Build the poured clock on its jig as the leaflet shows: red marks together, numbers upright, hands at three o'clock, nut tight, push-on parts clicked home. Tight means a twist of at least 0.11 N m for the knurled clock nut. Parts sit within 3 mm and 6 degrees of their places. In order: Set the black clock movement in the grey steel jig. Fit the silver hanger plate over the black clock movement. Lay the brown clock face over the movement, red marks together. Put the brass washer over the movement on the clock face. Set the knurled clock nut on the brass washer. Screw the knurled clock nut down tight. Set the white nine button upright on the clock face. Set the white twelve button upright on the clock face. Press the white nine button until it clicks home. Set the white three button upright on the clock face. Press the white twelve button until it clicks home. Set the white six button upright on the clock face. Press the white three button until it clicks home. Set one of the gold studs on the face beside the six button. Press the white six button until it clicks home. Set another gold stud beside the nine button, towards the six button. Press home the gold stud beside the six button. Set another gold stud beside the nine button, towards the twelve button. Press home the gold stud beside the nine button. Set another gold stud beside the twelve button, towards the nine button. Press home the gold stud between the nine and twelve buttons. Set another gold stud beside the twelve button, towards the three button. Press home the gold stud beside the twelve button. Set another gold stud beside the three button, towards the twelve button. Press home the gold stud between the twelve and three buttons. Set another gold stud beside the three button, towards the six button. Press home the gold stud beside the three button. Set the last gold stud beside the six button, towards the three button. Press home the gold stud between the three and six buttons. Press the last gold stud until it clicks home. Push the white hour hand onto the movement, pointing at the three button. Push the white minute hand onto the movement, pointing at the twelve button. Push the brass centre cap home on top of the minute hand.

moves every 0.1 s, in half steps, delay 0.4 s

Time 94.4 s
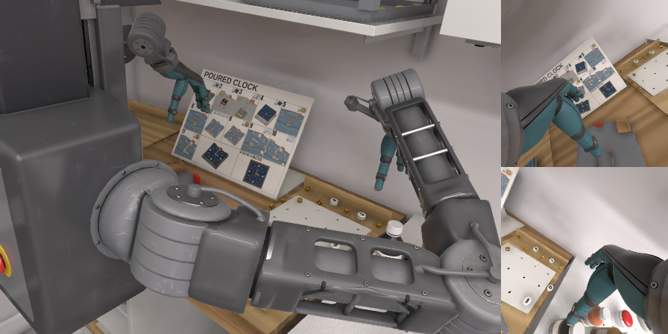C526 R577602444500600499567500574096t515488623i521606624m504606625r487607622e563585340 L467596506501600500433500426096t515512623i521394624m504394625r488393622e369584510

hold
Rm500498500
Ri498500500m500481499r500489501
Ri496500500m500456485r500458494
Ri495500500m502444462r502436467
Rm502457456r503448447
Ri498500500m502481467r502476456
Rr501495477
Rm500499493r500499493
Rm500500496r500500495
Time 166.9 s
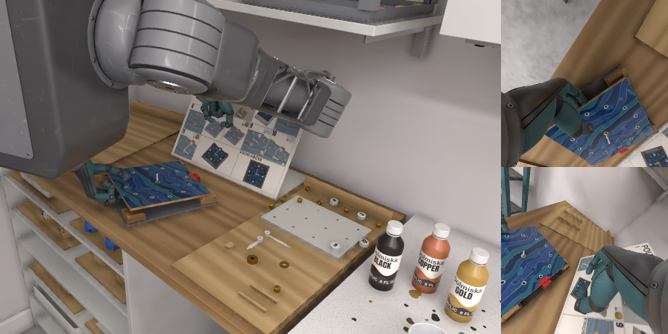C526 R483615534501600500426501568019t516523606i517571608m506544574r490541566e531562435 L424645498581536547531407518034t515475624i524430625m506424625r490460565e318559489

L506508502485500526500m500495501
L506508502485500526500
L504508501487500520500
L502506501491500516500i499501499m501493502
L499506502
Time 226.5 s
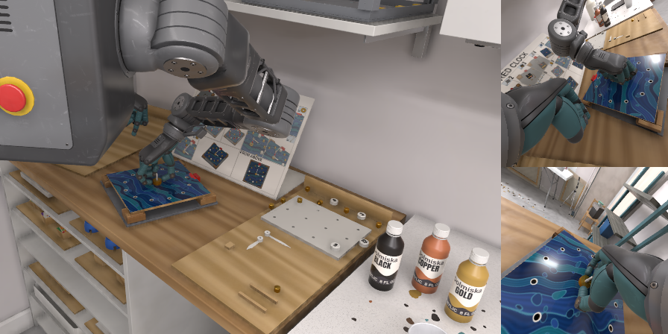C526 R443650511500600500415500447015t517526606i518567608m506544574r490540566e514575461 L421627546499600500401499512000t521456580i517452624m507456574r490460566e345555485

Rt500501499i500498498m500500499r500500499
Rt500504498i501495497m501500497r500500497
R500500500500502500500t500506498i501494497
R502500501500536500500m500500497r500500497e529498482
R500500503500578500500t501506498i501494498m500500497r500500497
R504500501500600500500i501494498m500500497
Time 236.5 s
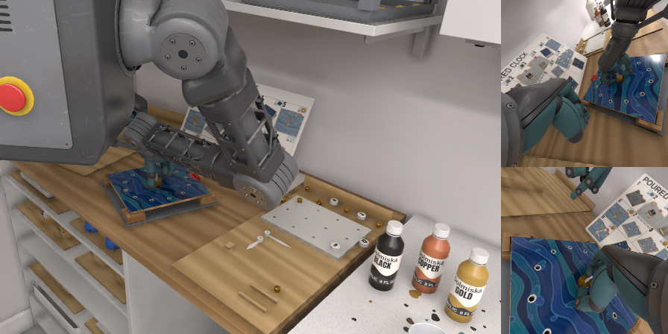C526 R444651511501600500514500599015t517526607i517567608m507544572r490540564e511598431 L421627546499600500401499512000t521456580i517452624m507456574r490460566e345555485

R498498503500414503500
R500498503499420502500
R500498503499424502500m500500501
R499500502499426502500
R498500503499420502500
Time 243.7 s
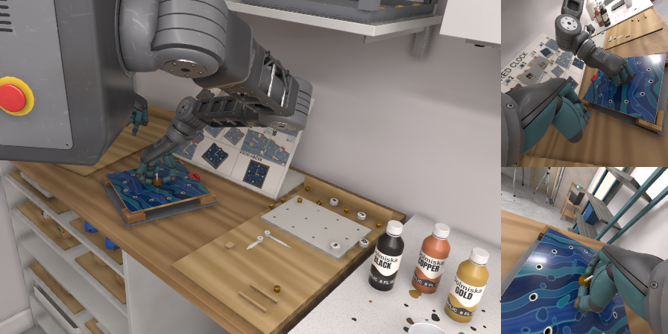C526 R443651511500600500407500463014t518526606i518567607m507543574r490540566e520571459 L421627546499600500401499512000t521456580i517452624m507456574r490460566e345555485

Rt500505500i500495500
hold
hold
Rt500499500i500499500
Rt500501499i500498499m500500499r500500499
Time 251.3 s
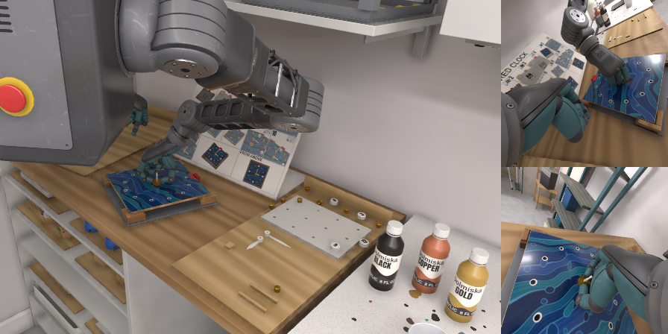C526 R444651511501600500400501508009t518530606i518564608m507543569r490540561e527569455 L421627546499600500401499512000t521456580i517452624m507456574r490460566e345555485

R503502500501590498500m500501498r500501499
R503502500501598498500
R501502498500602500500
R501502498500604500500m500501499r500501499
R501502498498604499500
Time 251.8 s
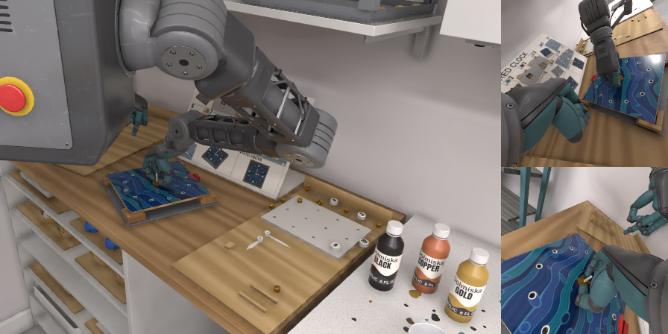C526 R444650511500600499430500571009t518530606i518564608m507543565r490541557e529582438 L421627546499600500401499512000t521456580i517452624m507456574r490460566e345555485

R501502498500600497500
R501502498500568497500
R501502498500530497500
hold
hold
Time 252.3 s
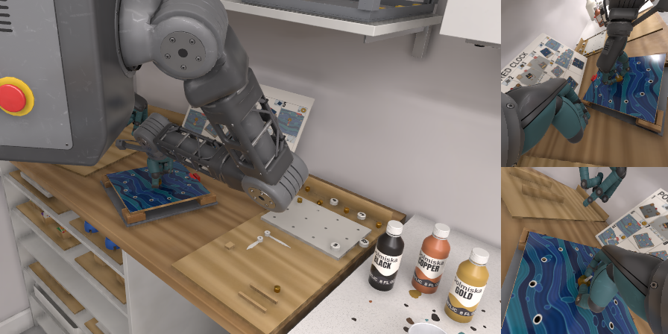C526 R444650511499600500510500600010t518530606i518563608m507545563r490543556e513599428 L421627546499600500401499512000t521456580i517452624m507456574r490460566e345555485

hold
R500502500500506500500t501510496i502490495m500500501r500500501
R500502500500540500500t501515493i503485492
R500502500500574500500e418518509
R500502500500594500500t502516492i503484491m500500499r500500499
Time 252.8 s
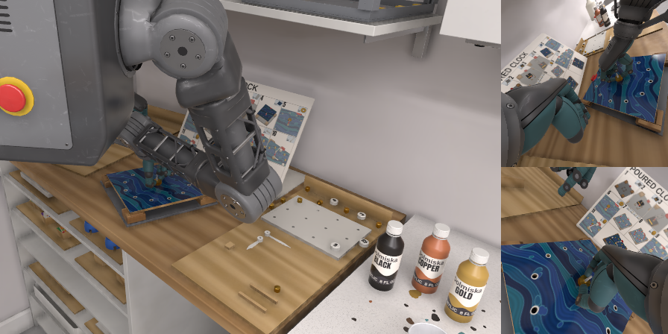C526 R444650511500600500539500592010t518530606i518563608m507545563r490543556e503603427 L421627546499600500401499512000t521456580i517452624m507456574r490460566e345555485

R500502497500594500500
R498502499498562499500
R499502502498526499500
hold
hold
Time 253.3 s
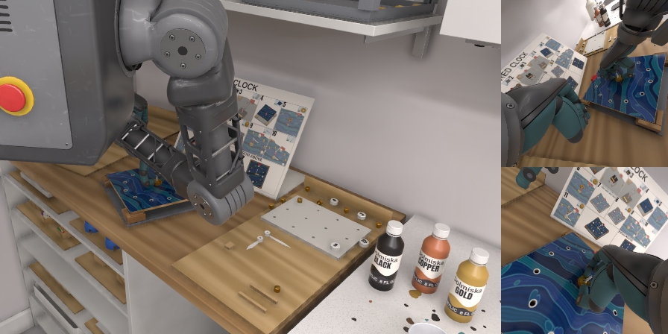C526 R444650510500600500579500561010t517530607i519563608m507545563r490543556e490606428 L421627546499600500401499512000t521456580i517452624m507456574r490460566e345555485

Rt502513494i500487493
Rt501504498i500496498
Rt500499500i500501500
Rt500496500i501503500
Rt500495501i501504500
R500500500t500497500i500503500
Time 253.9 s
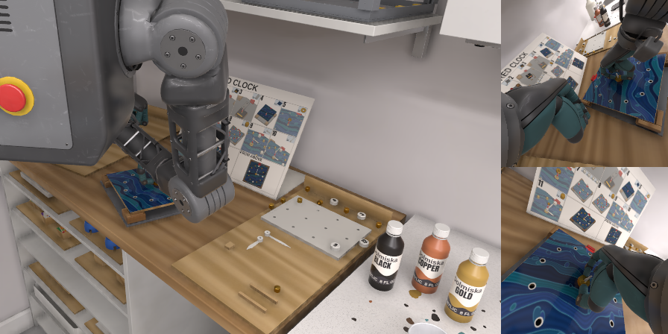C526 R444650510500600500589500545010t517530607i521563608m507545563r490543556e481606430 L421627546499600500401499512000t521456580i517452624m507456574r490460566e345555485

R500500500500494500500m500500501r500500501
R502500501500460500500i498501500m500499505r500498505e549498494
R502500501500422500500t500501500i498501500m500498507r500497506
R504500501500400500500i498500500m500498508r500497507
R500500500500394500500i498500500m499500506r500499506e617474490
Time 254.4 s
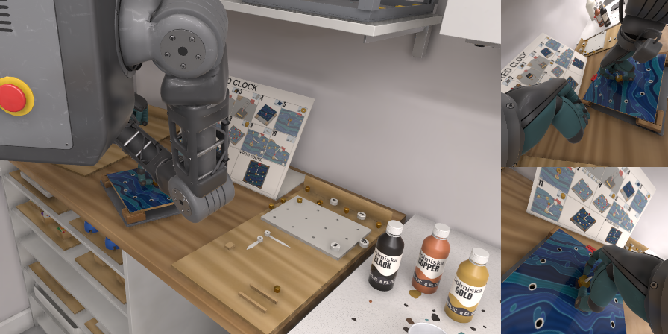C526 R444650510500600500589500545016t517525607i521567608m507545563r490543556e481606430 L421627546499600500401499512000t521456580i517452624m507456574r490460566e345555485

R499500502500394500500
R500498503499394502500m500501502
R499500502499394502500e601442518
R500500503500396503500m500500501
R500498503500398503500m500500501
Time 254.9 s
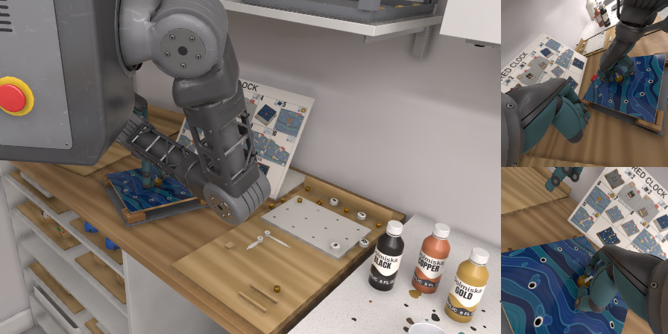C526 R444651511501600500545500589014t517526607i518568608m507543571r490540563e501604427 L421627546499600500401499512000t521456580i517452624m507456574r490460566e345555485

R499498502500404503500
R499496504500436503500
R501498506499472502500
R498500499r500500501
hold
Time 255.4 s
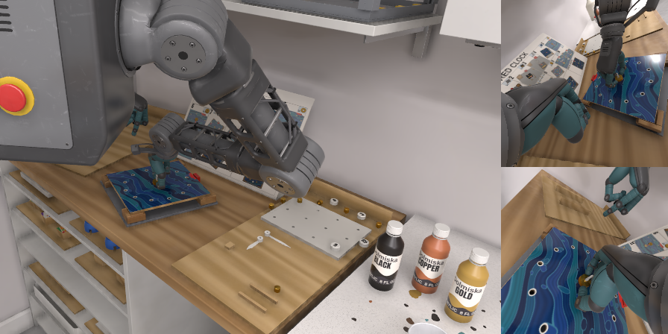C526 R444651511501600500456501590014t517526607i518568608m506544574r490540565e525590432 L421627546499600500401499512000t521456580i517452624m507456574r490460566e345555485

Rt500505500i500495500
hold
Ri500495500
Rt500500499i500498499
Rt501506497i502492496m500500498r500500498
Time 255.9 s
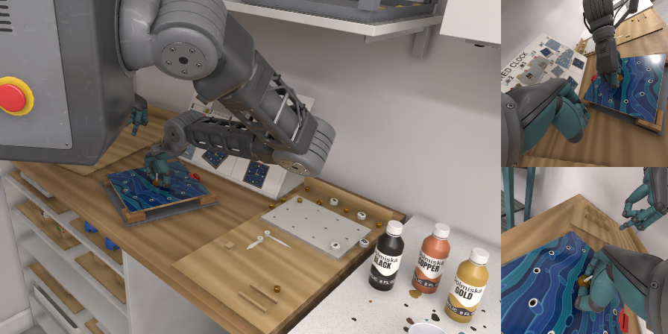C526 R444651511500600500433500574014t517526607i518568608m506544574r490540566e529584437 L421627546499600500401499512000t521456580i517452624m507456574r490460566e345555485

Rt502512494i503487493m500500497r500500497
Rt502514493i503486492m500500497
Rt501515493i502485492m500500497r500500497
R500500500502504501500t501516493i502484492m500500497r500500497
R500500500500534500500m500500497
R500502500500572500500m500500497r500500497
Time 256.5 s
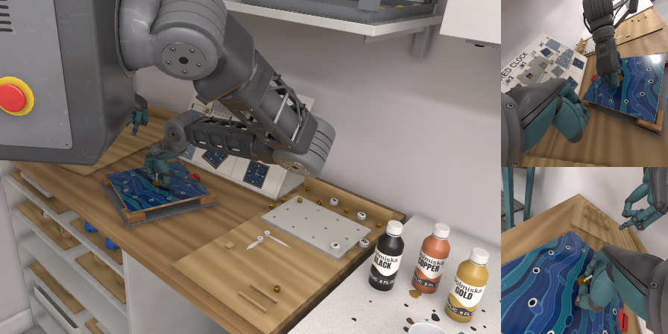C526 R444651511500600500433500574009t518530606i518564608m506544572r490540564e529584437 L421627546499600500401499512000t521456580i517452624m507456574r490460566e345555485

R501502498500596500500
R501502498500598500500m500500497r500501497e435562464
R503500500500566500500
R503500500501528498500t504516492m500500497r500501498
R503502500501506498500
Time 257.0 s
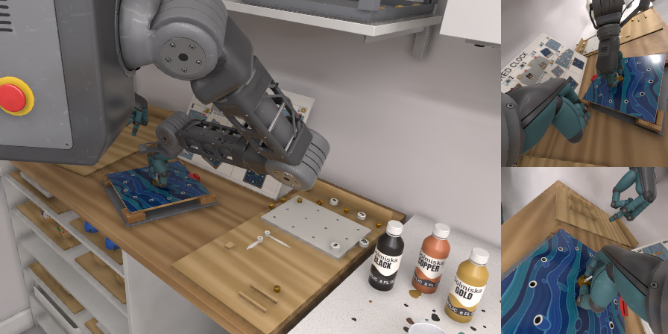C526 R444650511500600499460500591009t516530607i518563608m506544567r490540560e526588433 L421627546499600500401499512000t521456580i517452624m507456574r490460566e345555485

Rt505516492m500501498r500501498
R502502501500504500500
R502502501500536500500
R503502500500574500500
R501502498500596500500
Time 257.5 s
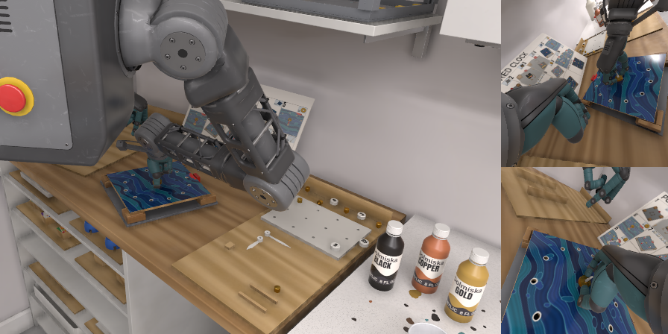C526 R444650511500600500497500600009t515530607i518563608m506544564r490541557e516597428 L421627546499600500401499512000t521456580i517452624m507456574r490460566e345555485

R501500498500598500500e396532502
R501500498500568497500
hold
R501500498500506500500
Rt507516492r500501500
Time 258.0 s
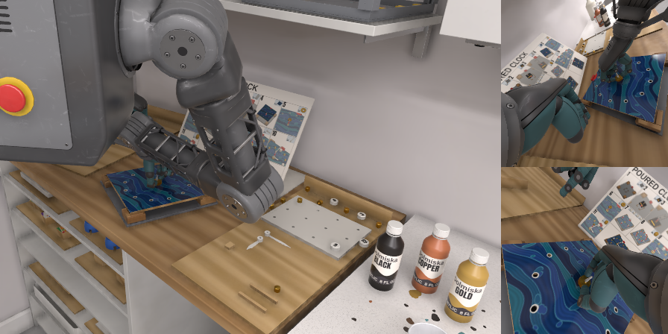C526 R444650511499600500545500589009t515530607i518563608m506545563r490542556e504603427 L421627546499600500401499512000t521456580i517452624m507456574r490460566e345555485

R501500498500504500500
R501502498500518500500
R501502498500534500500
R500502497500530500500
R501502498498516499500
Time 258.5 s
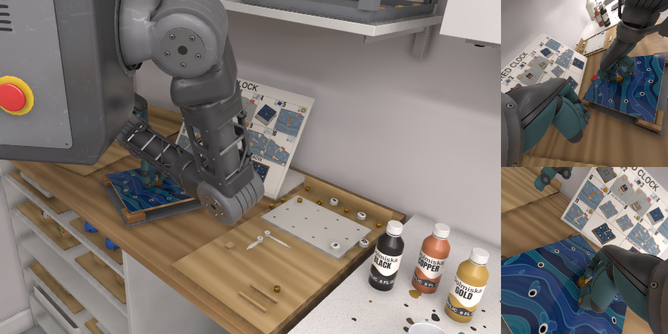C526 R444650511500600500562500578009t514530607i518563608m506545563r490543556e495605428 L421627546499600500401499512000t521456580i517452624m507456574r490460566e345555485

R501502498
Rt508516492i502485492
R501502498500504500500
R501502498500518500500
R501502498500534500500
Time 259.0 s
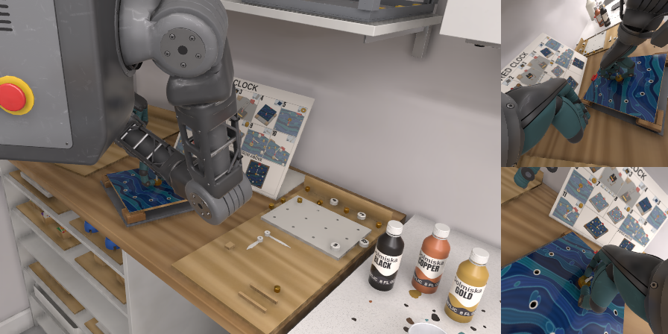C526 R444650511500600500575500566009t514530607i518563608m506545563r490543556e489606428 L421627547499600500401499512000t521456580i517452624m507456574r490460566e345555485

R500502497500530500500
R500502497500516500500
hold
hold
Rt507513494i502488494
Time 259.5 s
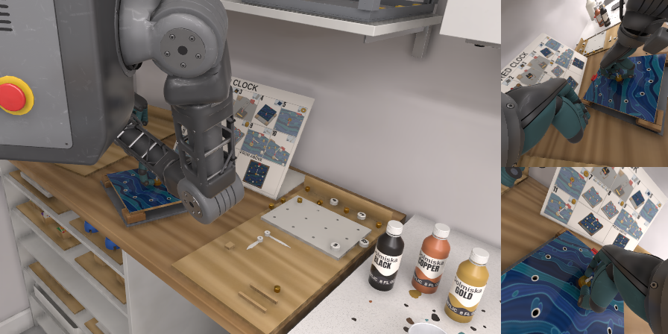C526 R444650511500600500584500555010t514530607i518563608m506545563r490543556e486606429 L421627547499600500401499512000t521456580i517452624m507456574r490460566e345555485

R501504498t503505498i501495498
R501502498t500499500i500501500
R502500497t500497500i500503500
R509494494500500500500t499495500i499505500
R516486492500498500500t501492500i499508499m500499505r500498504
R532482484500494500500t502494500m500499506r500499505
R549482474500492500500t503498500i500503500m500500506r500499506e558500476
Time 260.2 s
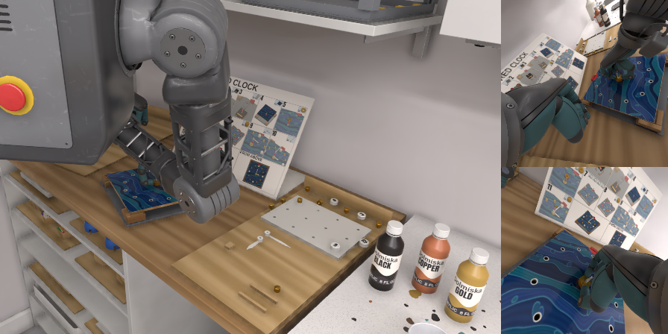C526 R444650511500600500585500552010t514529607i518563608m506545563r490543556e484606429 L421627546499600500401499512000t521456580i517452624m507456574r490460566e345555485

R572484464500488500500m500500506r500499506
R587486457500486500500i500499500m500500505r500499505
R594490451500484500500m500499504
R596494449500484500500m500500502e604472435
R597496450500484500500r500500501e606460435
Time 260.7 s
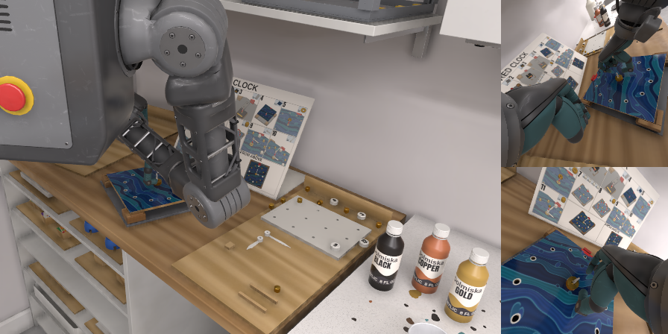C526 R450647507500600500584500555022t516521607i517572608m506544568r490542560e491607425 L421627546499600500401499512000t521456580i517452624m507456574r490460566e345555485

R598496453500484500500e602450437
R593496452498484499500e597440437
R590498453498486499500e592430441
R585498456500486500500e587420447
R584500458500486500500e582412454
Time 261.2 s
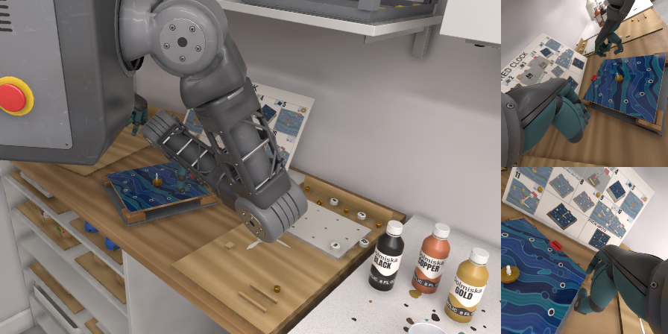C526 R474645495500600500575500566020t517523607i517571608m506544574r490541565e516601410 L421627546499600500401499512000t521456580i517452624m507456574r490460566e345555485

R580500460500486500500e576404462
R576500462500488500500e569398474
R566500465500490500500e561398486
R560500470500490500500
R552502474500492500500
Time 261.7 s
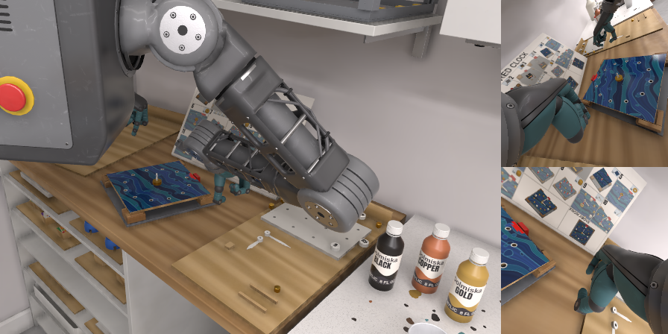C526 R496644483500600500566500575020t517523607i517571608m506544574r490541566e539582395 L421627546499600500401499512000t521456580i517452624m507456574r490460566e345555485

R544502478500492500500
R537500480501494498500
R535500484501494498500e525414544
R531500486500496500500e521394588
R527500488500494500500e507384620
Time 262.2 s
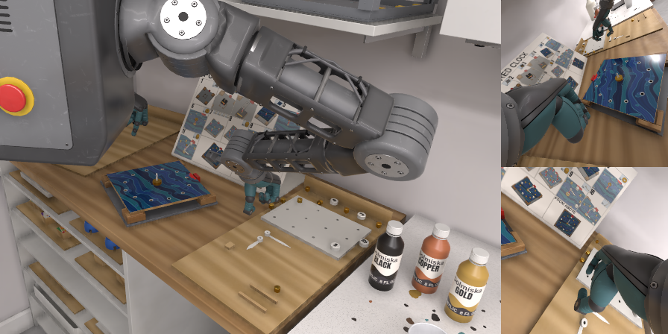C526 R513644474500600500558500581020t517523607i517571608m506544574r490541566e554557392 L421627546499600500401499512000t521456580i517452624m507456574r490460566e345555485

R530500487e496402609
R530502483500496500500
R533502482500494500500
R536500482498494499500
R539502482498494499500
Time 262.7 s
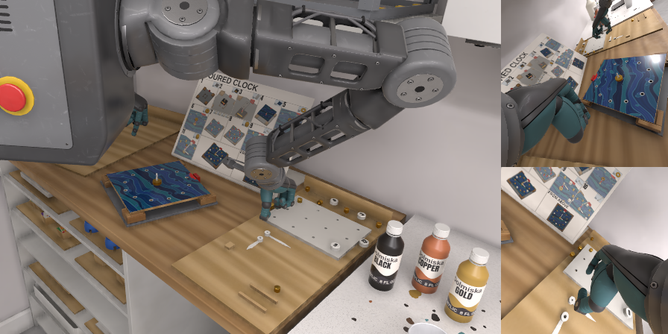C526 R521644469500600500554500584020t517523607i517571608m506544574r490541566e559532408 L421627546499600500401499512000t521456580i517452624m507456574r490460566e345555485

R543502480500494500500
R553502472500490500500
R566502465500488500500e490460513
R580504460500488500500
R586506455500486500500
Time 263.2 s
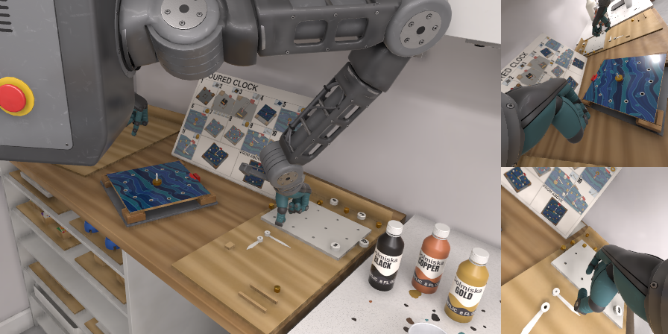C526 R530645465500600500549500587020t517523607i517571608m506544574r490541566e557519419 L421627546499600500401499512000t521456580i517452624m507456574r490460566e345555485

R580508457498486499500e505490466
R566508465498488499500e506498465
R548508476500492500500e507504468
R534508481500494500500e504506478
R520504490e502504487
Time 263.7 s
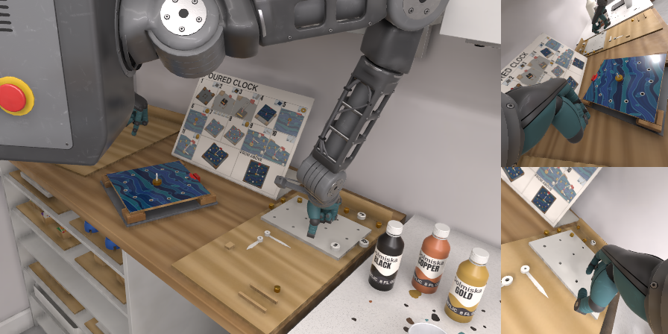C526 R548646456500600500540500591020t517523607i517571608m506544574r490541566e556511420 L421627546499600500401499512000t521456580i517452624m507456574r490460566e345555485

R508502496
hold
hold
hold
hold
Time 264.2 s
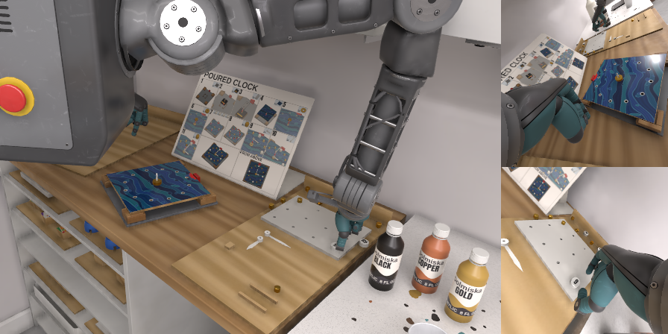C526 R559648449500600500534500594020t517523607i517571608m506544574r490541566e557511413 L421627546499600500401499512000t521456580i517452624m507456574r490460566e345555485

hold
R498508503
R494518508
R491526508
R491526508
R494522505500502500500
R495518504
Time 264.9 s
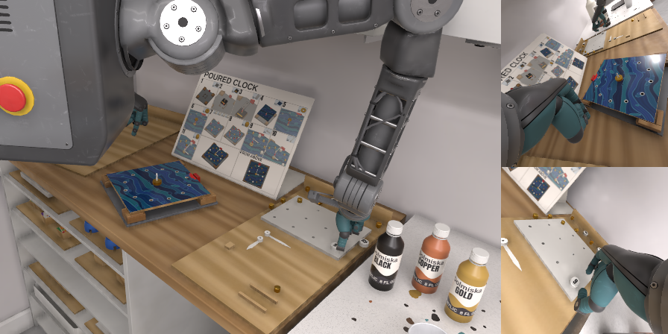C526 R559648449500600500534500594020t517523607i517571608m506544574r490541566e557512413 L421627546499600500401499512000t521456580i517452624m507456574r490460566e345555485

hold
hold
R500500500
hold
hold
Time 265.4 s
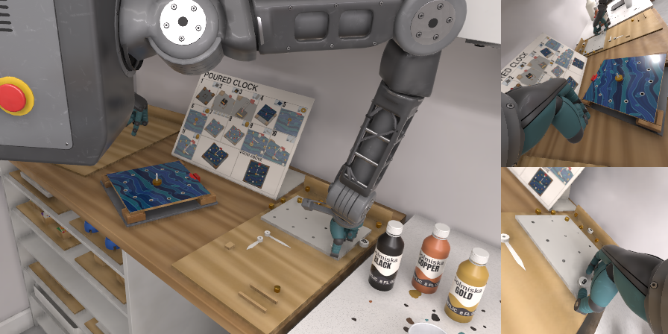C526 R557654451500600500534500594020t517523607i517571608m506544574r490541566e559519410 L421627546499600500401499512000t521456580i517452624m507456574r490460566e345555485

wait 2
Rt501505500i501495500
R500502500
Ri501495500
Ri500495500
Rt500501499i500495500
Rt499497499i500495500
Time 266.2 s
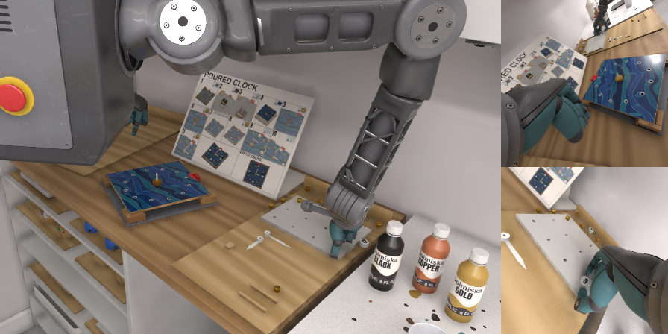C526 R557655451500600500534500594017t517525607i517569608m506544574r490541566e559519410 L421627546499600500401499512000t521456580i517452624m507456574r490460566e345555485

Ri500495500
Rt500501500i500499499
Rt501505499i501498498m500500498r500500498
Rt501506499i501497498m500500497r500500497
Rm500500497
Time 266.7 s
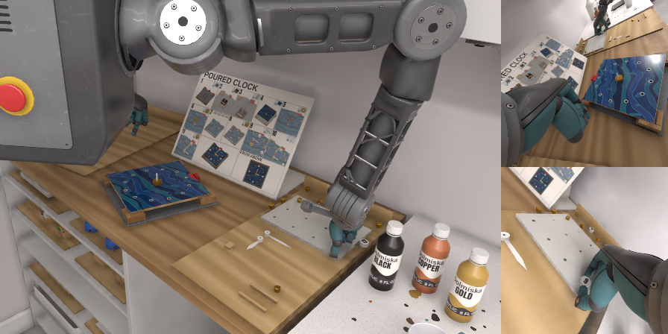C526 R557655451500600500534500594012t517526606i518562608m506544574r490541566e559519410 L421627546499600500401499512000t521456580i517452624m507456574r490460566e345555485

Rt500504499i501495498m500500497r500500497
Rm500500497r500500497
Rm500500497e501502488
Ri500495498m500500497r500500497e502504477
hold
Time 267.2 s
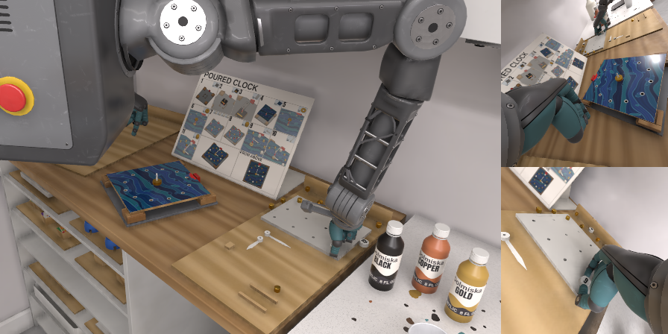C526 R557655451500600500534500594008t518529606i518562608m506544571r490541563e559519410 L421627546499600500401499512000t521456580i517452624m507456574r490460566e345555485

Rm500500497r500501497e502506481
Re502504474
Rm500500497r500501498e502508471
hold
Rm500501498r500501499e500506483
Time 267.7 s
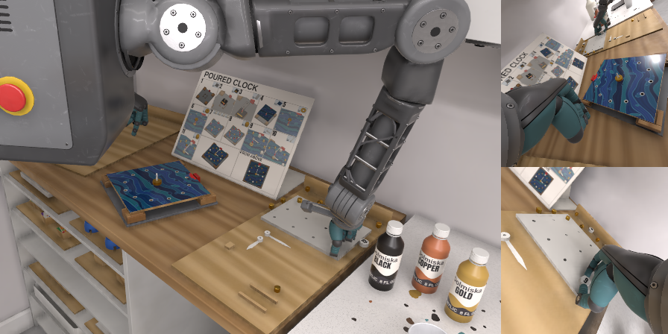C526 R557655451500600500534500594008t518530606i518562608m507544567r490541559e559520407 L421627546499600500401499512000t521456580i517452624m507456574r490460566e345555485

Re500508480
Re500508480
Re500506480
hold
Re500504480
